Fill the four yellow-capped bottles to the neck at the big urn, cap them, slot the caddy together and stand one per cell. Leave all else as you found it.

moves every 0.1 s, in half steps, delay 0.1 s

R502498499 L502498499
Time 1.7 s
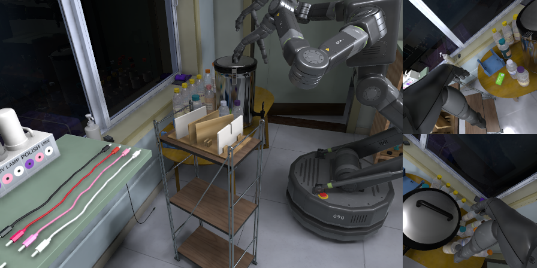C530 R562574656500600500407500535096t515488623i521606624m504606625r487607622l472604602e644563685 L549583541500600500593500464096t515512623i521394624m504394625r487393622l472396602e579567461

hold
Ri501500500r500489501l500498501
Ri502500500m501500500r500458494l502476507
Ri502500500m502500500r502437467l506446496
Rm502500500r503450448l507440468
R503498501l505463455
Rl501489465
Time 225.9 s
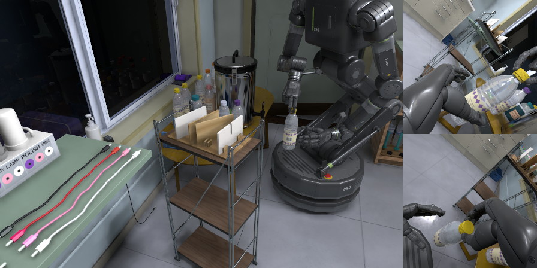C530 R606655569500600500458499409022t515528624i523565625m507564625r489543556l478541551e620629667 L620686563407499538538501593096t515510624i521396625m504397625r488396621l472397603e704622552

R475488543500482500500
R462482565500472500500
R454478579500466500500
R448474586500464500500
R447466580499466498500
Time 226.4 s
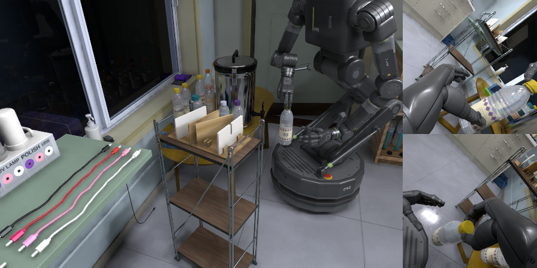C530 R602653578499600499471499404022t515528624i524565625m506564625r489543556l478541551e611623679 L620686563407499538538501593096t515510624i521396625m504397625r488396621l472397603e704622552

R443450564499474498500
R444434543500484500500
R444416518
R443404503502502499500
R440394493502508499500
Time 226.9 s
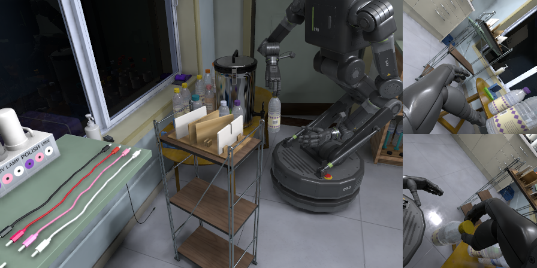C530 R589643594499600499492499400022t515528624i524565625m506564625r489543556l478541551e595610694 L620686563407499538538501593096t515510624i521396625m504397625r488396621l472397603e704622552

R441392491502508499500
R442390488500510500500
R442390488500510500500
R442390488500510500500
R441390491500508500500
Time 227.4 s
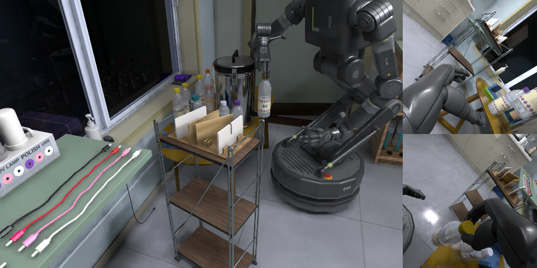C530 R574615592500600499486499401022t515528624i524565625m506564625r489543556l478541551e579602686 L620686563407499538538501593096t515510624i521396625m504397625r488396621l472397603e704622552

R441392491500508500500
R441390491500510500500
R442390490500510500500
R442390490500510500500
R442390490500510500500
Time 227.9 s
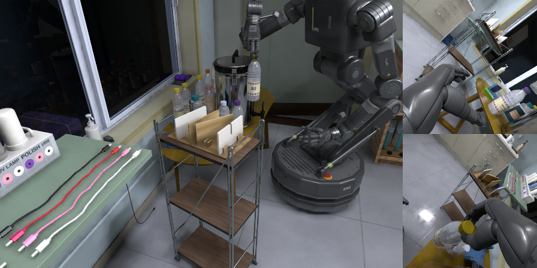C530 R561592591500600499479499402022t515528624i524565625m506564625r489543556l478541551e565589675 L620686563407499538538501593096t515510624i521396625m504397625r488396621l472397603e704622552

R441392491500510500500
R436400491500512500500e463414481
R428414493500514500500e470416491
R415434498500520500500i496480492
R405456500500526500500
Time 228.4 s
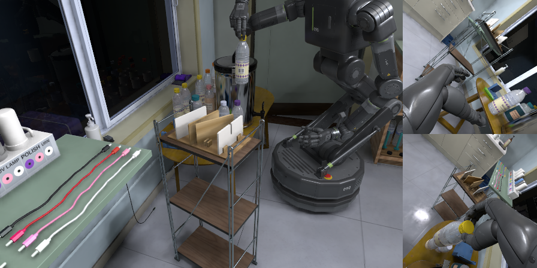C530 R544566589500600499469499405022t515528624i524565625m506564625r489543556l478541551e555570669 L620686563407499538538501593096t515510624i521396625m504397625r488396621l472397603e704622552

R393474503501532502500
R385486505501536502500
R385492509501536502500
R389496518499536503500
R408500535499536503500
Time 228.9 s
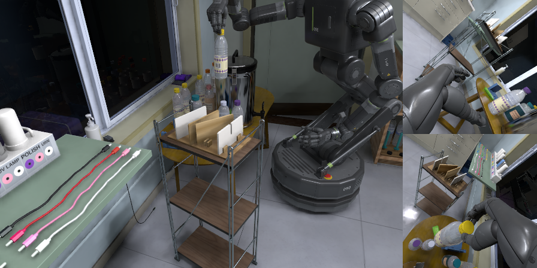C530 R521560590501600500448500414022t515528624i523565625m506564625r489543556l478541551e553562665 L620686563407499538538501593096t515510624i521396625m504397625r488396621l472397603e704622552

R427506555501536502500
R450512581501534502500
R467518599500534500500
R478522611498532501500
R483522613500532500500
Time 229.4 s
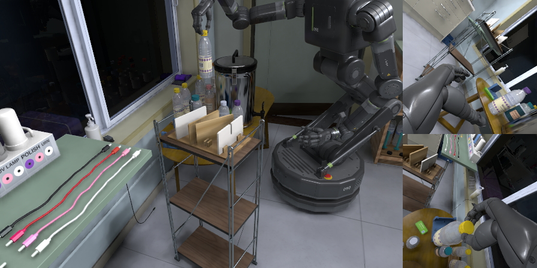C530 R502563602500600500426500433022t515527624i523565625m506564625r489543556l478541551e554562672 L620686563407499538538500593096t515510624i521396625m504397625r488396621l472397603e704622552

R484522615501532502500
R484522615503532501500
R484522615500532500500e537508578
R484522615500532500500e538504575
R483522613500532500500e539502570
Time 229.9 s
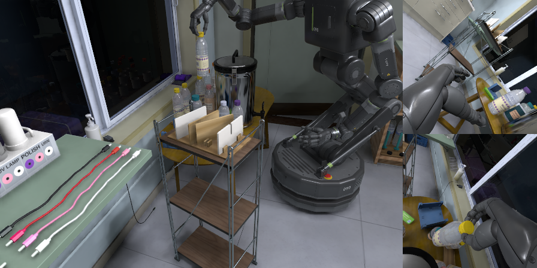C530 R497571633500600500409500458022t515527624i523565625m506564625r489543556l478541551e562567691 L620686563407499538538501593096t515510624i521396625m504397625r488396621l472397603e704622552

R484524610502532499500t503533487i498481493
R483526609502530499500
R484532601502528499500e537512544
R481548585501522502500
R479564563501514502500
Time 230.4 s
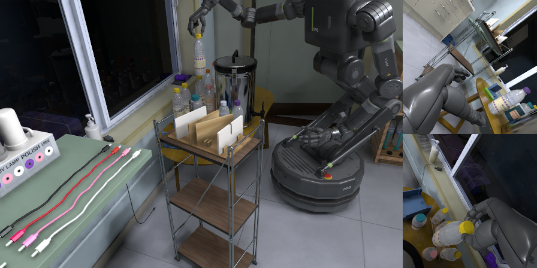C530 R493578660500600500402500482022t515528624i524565625m506564625r489543556l478541551e571568706 L620686563407499538538501593096t515510624i521396625m504397625r488396621l472397603e704622552

R476584540
R475598522
R475610513502498499500
R476612510
R475612509500496500500
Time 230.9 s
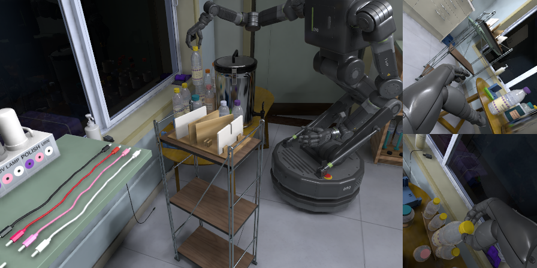C530 R487600671500600500401500488022t514528624i524565625m506564625r489543556l478541551e577575709 L620686563407499538538501593096t515510624i521396625m504397625r488396621l472397603e704622552

R475610509
R475608509500496500500
R479600507501496502500
R480586506
R485568506501498502500
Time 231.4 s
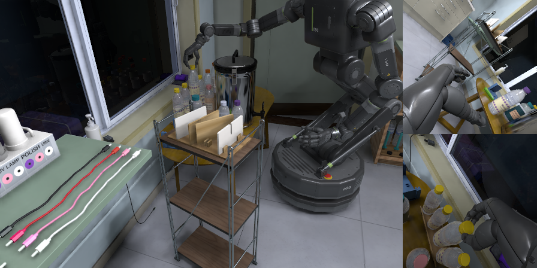C530 R481628674501600500401501485022t514528624i524565625m506564625r489543556l478541551e578584705 L620686563407499538538501593096t515510624i521396625m504397625r488396621l472397603e704622552

R492536502
R497510499
hold
hold
hold
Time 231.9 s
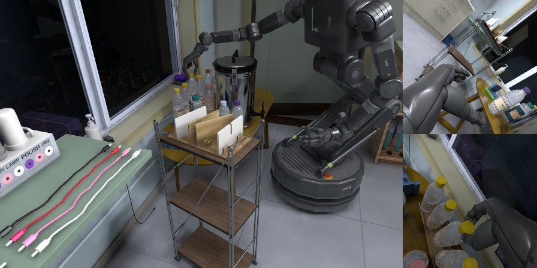C530 R479638675500600500401500484022t514528624i524565625m506564625r489543556l478541551e578587702 L620686563407499538538501593096t515510624i521396625m504397625r488396621l472397603e704622552

hold
hold
R502492499
Ri497480492
hold
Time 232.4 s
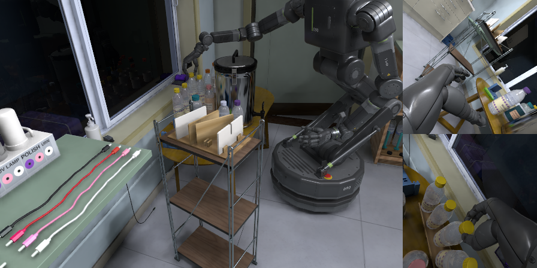C530 R479638675500600500401500484022t514528624i524565625m506564625r489543556l478541551e578587702 L620686563407499538538501593096t515510624i521396625m504397625r488396621l472397603e704622552

hold
R502508499497500499500
R500524500496500500500
R500534500496500500500
R500532500
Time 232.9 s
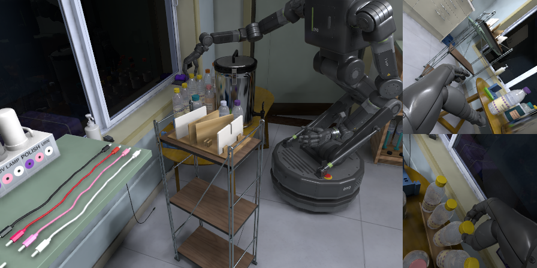C530 R479640675500600499401500484022t514528624i524565625m506564625r489543556l478541551e578588701 L620686563407499538538501593096t515510624i521396625m504397625r488396621l472397603e704622552

R500524500498500501500
R502516499
R502512499
R501508497
hold
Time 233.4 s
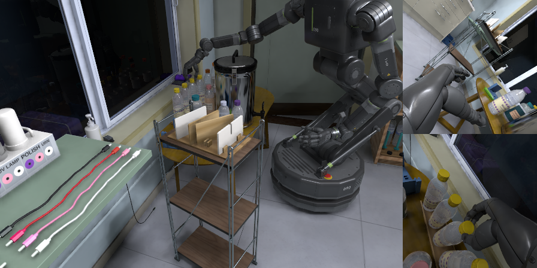C530 R479647675500600497401499484022t514528624i524565625m506564625r489543556l478541551e578591700 L620686563407499538538501593096t515510624i521396625m504397625r488396621l472397603e704622552

hold
R502498499t505533487
hold
hold
R502500499t503517495i498490496m500493497
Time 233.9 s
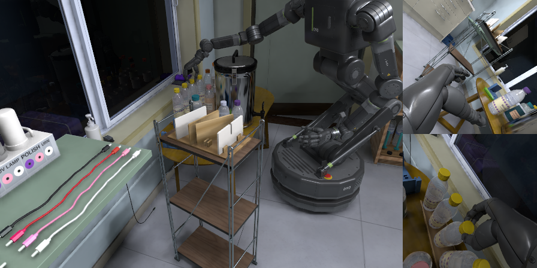C530 R479648675500600497401499484022t514528624i524565625m506564625r489543556l478541551e578591699 L620686563407499538538501593096t515510624i521396625m504397625r488396621l472397603e704622552

Rt499500500i500499500m500499500
Rt500499500i500501500m500501500
Rt500499500i500502500m500502500
Rt500499500i500502500m500502500
Rt500498500i500503500m500503500
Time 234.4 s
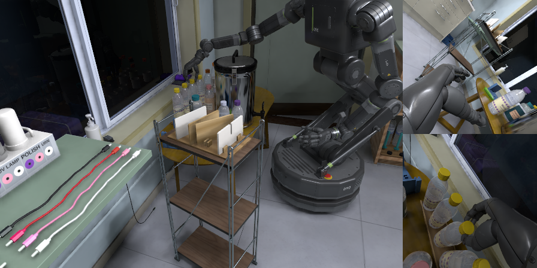C530 R479648675500600497401499484027t514525624i525566625m506566625r489543556l478541551e578591699 L620686563407499538538501593096t515510624i521396625m504397625r488396621l472397603e704622552

Rt501492500i500508500m500509500r500500503l500500502
R499498498i499508500m500510500r500499504l500499503
Rm500507500r500498507l501498506
Rt500499500m500502500
Rr500500504l500500503
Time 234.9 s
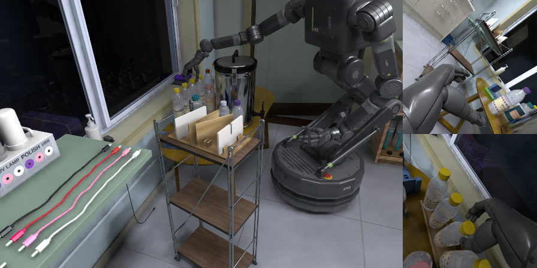C530 R479648675500600497401499484044t515517624i524575625m506576625r490541560l478540554e578591699 L620686563407499538538501593096t515510624i521396625m504397625r488396621l472397603e704622552

Rr500500502l500500502
R501496497r500500502
R501492497
R499484498r500500501l501500501
R498474496
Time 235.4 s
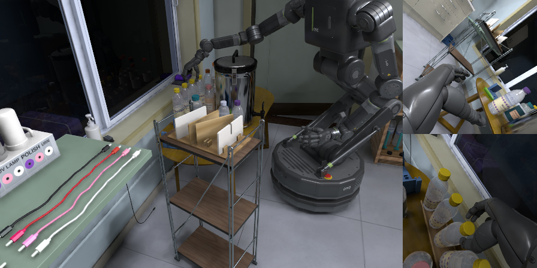C530 R479648675500600497401499484044t515518624i524576625m506576625r490541565l478539558e578591699 L620686563407499538538501593096t515510624i521396625m504397625r488396621l472397603e704622552

R491466487502504499500
R483460473502508499500
R471466454502512499500
R464476440502516499500
R462490432504520498500
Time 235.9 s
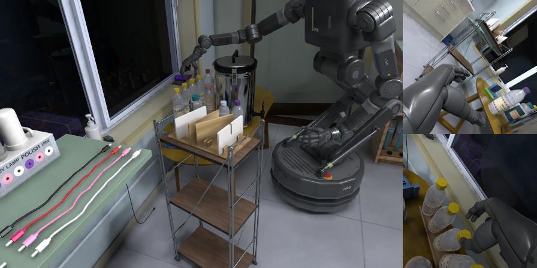C530 R476641670500600498401500488044t515518624i524576625m506576625r490541565l479539559e575589697 L620686563407499538538501593096t515510624i521396625m504397625r488396621l472397603e704622552

R465496435504520500500
R476500451503514501500
R490500476
hold
R500498500
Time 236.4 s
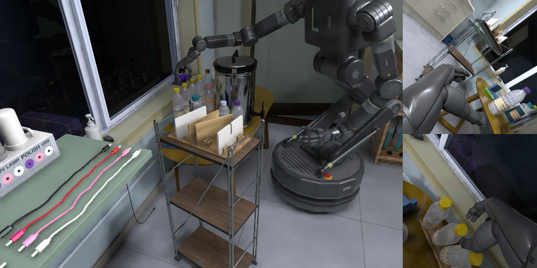C530 R469640658501600500400501501044t515518625i524576625m506576625r490541566l479539559e568589684 L620686563407499538538501593096t515510624i521396625m504397625r488396621l472397603e704622552

hold
R499500498
R501508497
R500520500503500501500
R500526500
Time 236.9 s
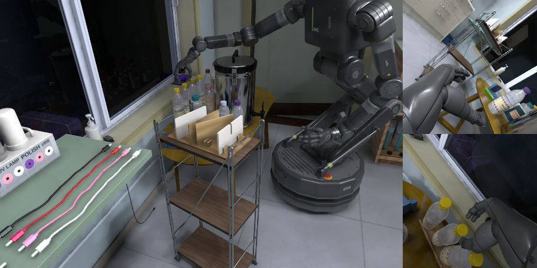C530 R469640658500600500400500501044t515518624i524576625m506576625r490541566l479539559e567589683 L620686563407499538538501593096t515510624i521396625m504397625r488396621l472397603e704622552

R500528500e500502496
R502524499
R502520499
R501512497
hold
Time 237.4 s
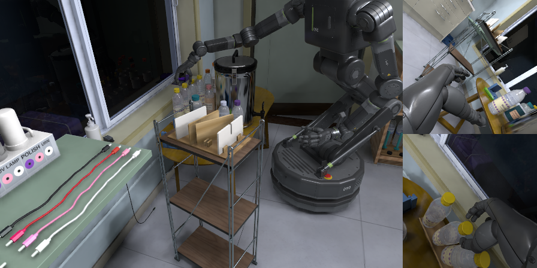C530 R469647658500600501400500501044t515518625i524576625m506576625r490541566l479539559e568590682 L620686563407499538538501593096t515510624i521396625m504397625r488396621l472397603e704622552

hold
hold
Rt500503500i500497500m500497500
Rt500509500i500492500m500492500
Rt500512500i500488500m500488500
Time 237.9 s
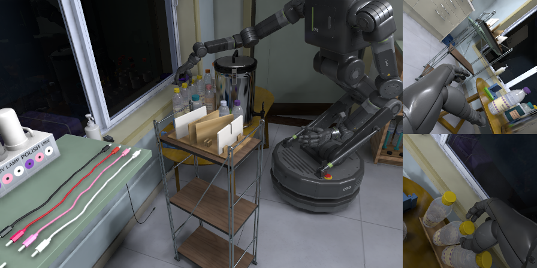C530 R469648658500600501400500501042t515518625i524575625m506576625r490541566l479539559e568591681 L620686563407499538538501593096t515510624i521396625m504397625r488396621l472397603e704622552

Rt500512500i500488500m500488500
Rt500505500i500495500m500495500
Rt501512496i499497498m500497497r500500499l500500499
Rt503525490i498491496m500492495r500500497l500500497
Rt504533486i498486494m500487493
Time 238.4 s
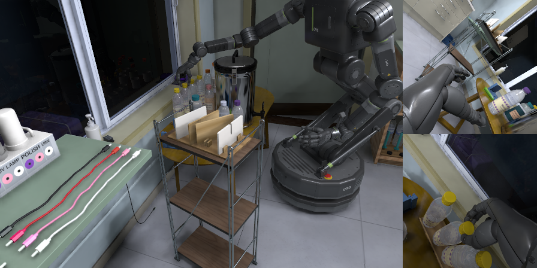C530 R469648658500600501400500501025t515526625i524566626m506566626r490541565l479539559e568591681 L620686563407499538538501593096t515510624i521396625m504397625r488396621l472397603e704622552

R500496500t503530488i498484495r500500497l501500498
R502482499t503530488i497482494m499483493r500500497l501501498
R501464497l501501498
R505442493500496500500r500500497l500500498
R509428491500490500500m500485494l500500498
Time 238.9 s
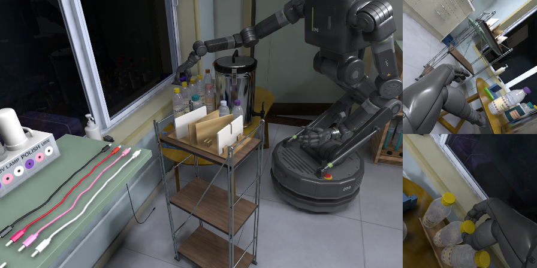C530 R469645658500600501400500501022t515529624i523566625m505566625r490541561l479540555e568590682 L620686563407499538538501593096t515510624i521396625m504397625r488396621l472397603e704622552

R517414484500484500500r500501497l500500498
R523404479500478500500
R529396473500472500500r500501498l500501498
R531390470500466500500
R535388468499464498500
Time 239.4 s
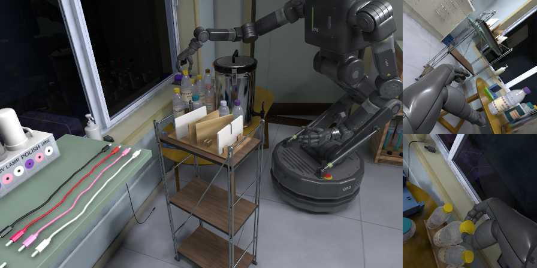C530 R473625654499600501401500487023t515529624i523566625m506566625r490541557l478541552e568585690 L620686563407499538538501593096t515510624i521396625m504397625r488396621l472397603e704622552

R538386464499464498500t502531488r500501499
R538392462499464498500e489460513
R540396456500464500500
R544410447500466500500
R551424434499468498500
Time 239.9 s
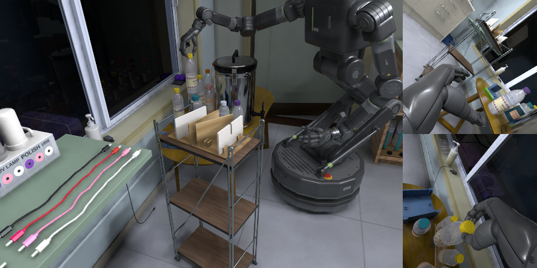C530 R482599646499600500409500458023t515529624i523566625m506566625r490542556l478541551e566577694 L620686563407499538538501593096t515510624i521396625m504397625r488396621l472397603e704622552

R556438423499470498500
R562450415499472498500
R565458409500472500500
R568462405500472500500
R567464404500472500500
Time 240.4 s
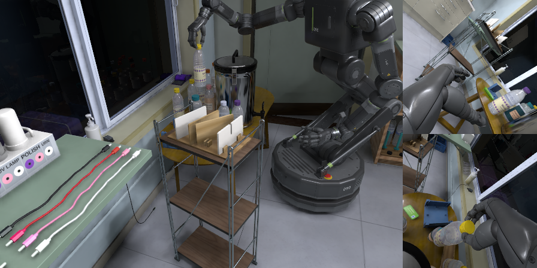C530 R494585630500600500421500438023t515529624i523566625m506566625r490542556l478541551e563574689 L620686563407499538538501593096t515510624i521396625m504397625r488396621l472397603e704622552

R568466403499474498500
R570466406499474498500
R571466408500472500500
R578472416500472500500
R583480426500474500500
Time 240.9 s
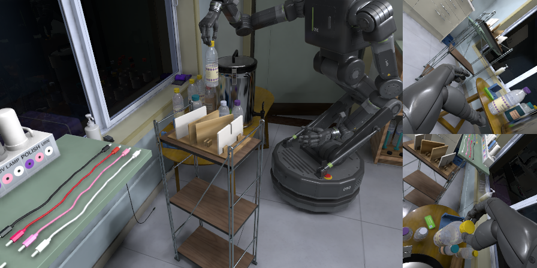C530 R512576605499600500439499421023t515529624i523566625m506566625r490542556l478541551e558573678 L620686563407499538538501593096t515510624i521396625m504397625r488396621l472397603e704622552

R593490441500476500500
R600498454500478500500e499508485
R607510466499480498500
R611520475501480497500
R606536482501484497500
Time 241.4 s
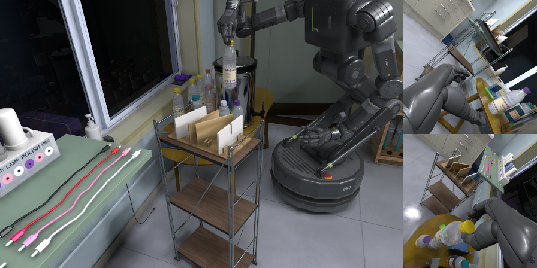C530 R535574590499600500456499410023t515529624i523566625m506566625r490542556l478541551e557574672 L620686563407499538538501593096t515510624i521396625m504397625r488396621l472397603e704622552

R597550487500486500500
R584568492499490498500
R573580497499492498500
R566592501
R561600504
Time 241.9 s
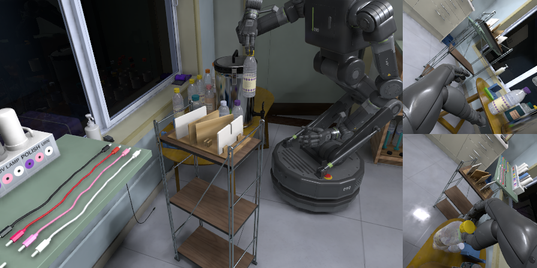C530 R557588587499600500466500406023t515529624i523566625m506566625r490542556l478541551e561584674 L620686563407499538538501593096t515510624i521396625m504397625r488396621l472397603e704622552

R559602505500498500500
R560604507500496500500t501531488i499483495r500501500l500501500
R560604507
R561604504
R561602499
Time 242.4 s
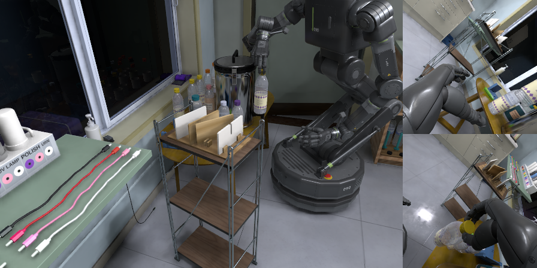C530 R571610588500600500468499405022t514529624i524565625m506566625r490543556l478542551e573598682 L620686563407499538538501593096t515510624i521396625m504397625r488396621l472397603e704622552

R561596491t505531488i497485495
R563590478500502500500
R565584465500506500500
R569578450500510500500
R568572441500512500500t506531488
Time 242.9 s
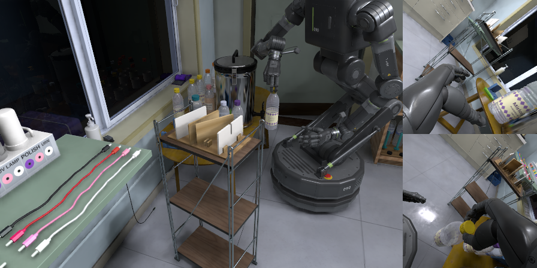C530 R587636585500600500467500406022t512529624i525565625m506566625r490543556l478542551e587611683 L620686563407499538538501593096t515510624i521396625m504397625r488396621l472397603e704622552

R566564436500512500500
R559556440500512500500
R551546446500512500500
R541538458500510500500
R523522474
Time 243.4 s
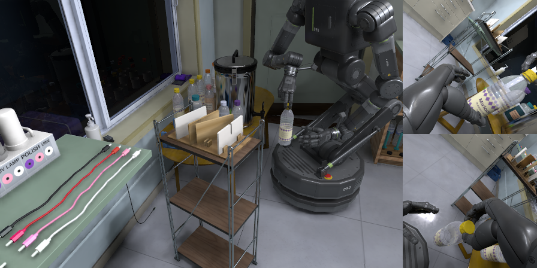C530 R601650572500600500458500409022t513529624i525565625m506566625r490543556l478542551e602623668 L620686563407499538538501593096t515510624i521396625m504397625r488396621l472397603e704622552

R509510491t506531487
hold
hold
hold
Ri496483494
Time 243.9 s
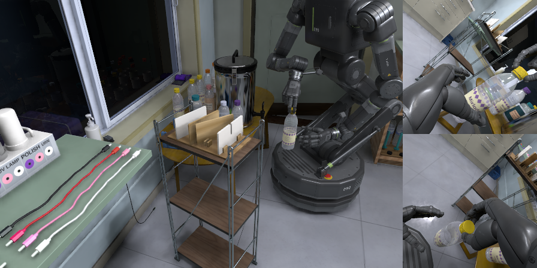C530 R606654568500600500455500410022t515529624i525565625m506566625r490543556l478542551e605625665 L620686563407499538538501593096t515510624i521396625m504397625r488396621l472397603e704622552

R496500500
hold
hold
R498500501
hold
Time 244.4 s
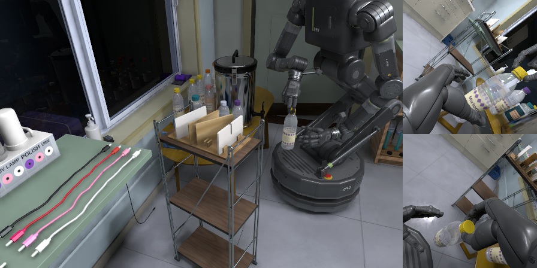C530 R606654568500600500456500410022t516529624i523566625m506566625r490543556l478542551e605625665 L620686563407499538538501593096t515510624i521396625m504397625r488396621l472397603e704622552

hold
hold
B499499497
B498499495
Rt502531488 B497498492
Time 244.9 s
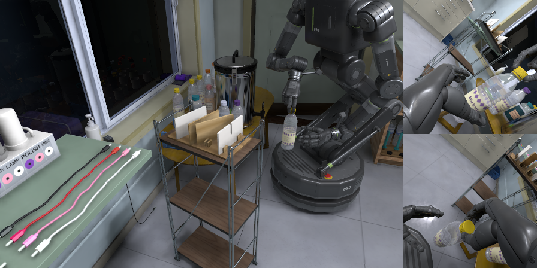C530 R605654568500600500455500411022t516529624i523566625m506566625r490543556l478542551e605625666 L620686563408499538538501592096t515510624i521396625m504397625r488396621l472397603e704622552

B497498490
B496497487
B495497486
B495496485
B495496484
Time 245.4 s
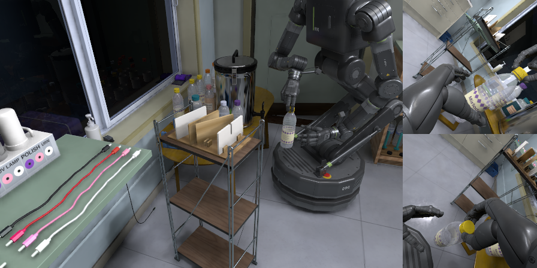C530 R605654572500600500452500412022t515529624i523566625m506566625r490543556l478542551e609625670 L620686566409499541541501591096t515510624i521396625m504397625r488396621l472397603e704622553

B495496483
B495496483
B495496483
B495496484
B495497486
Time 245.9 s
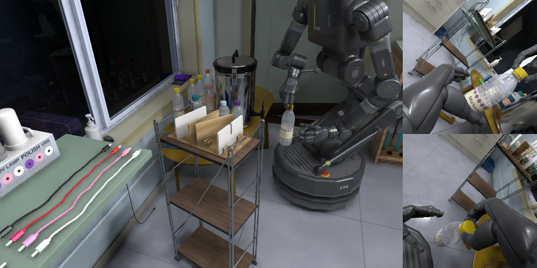C530 R605654579500600500446500416022t515529624i523566625m506566625r490543556l478542551e615625676 L619686572412499547547501588096t515510624i521396625m504397625r488396621l472397603e702622553

B496497488
B497498490
B497498492
B498499494
hold
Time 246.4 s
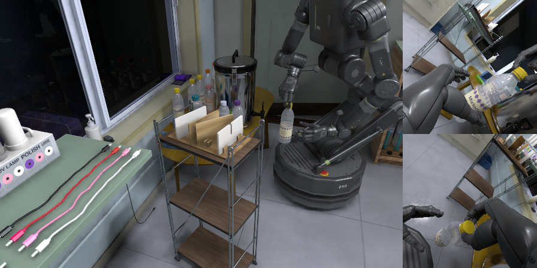C530 R606654583500600500443500418022t515529624i523566625m506566625r490543556l478542551e619625680 L619686576414499551551501586096t515510624i521396625m504397625r488396621l472397603e701622553

hold
B499499499
Rt502531488 B499499496
B498499494
B498498493
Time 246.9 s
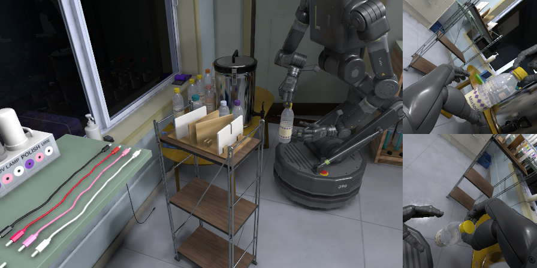C530 R606654584500600500442500419022t515529624i523566625m506566625r490543556l478542551e620625681 L619686577415499552552501585096t515510624i521396625m504397625r488396621l472397603e701622553

B497498491
B497498490
B496497488
B496497487
B495497485
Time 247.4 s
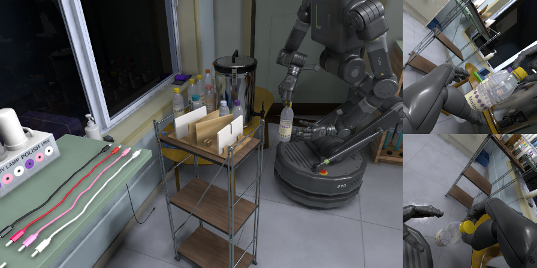C530 R606654588500600500439500421022t514529624i523566625m506566625r490543556l478542551e624625684 L619686580416499555555501584096t515510624i521396625m504397625r488396621l472397603e700622554

B495496485
B495496484
B495496483
B494496483
B494496482
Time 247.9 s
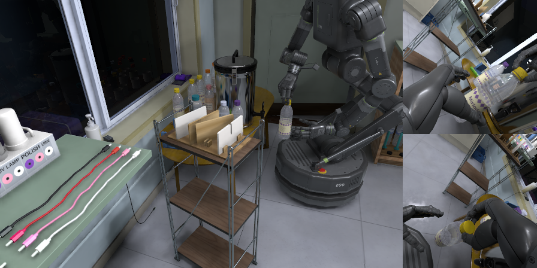C530 R607654594500600500435500424022t514529624i523566625m506566625r490543556l478542551e631625689 L620686585420499560560501580096t515510624i521396625m504397625r488396621l472397603e699622554

B494496482
B494496482
B494496483
B495496483
B495496483
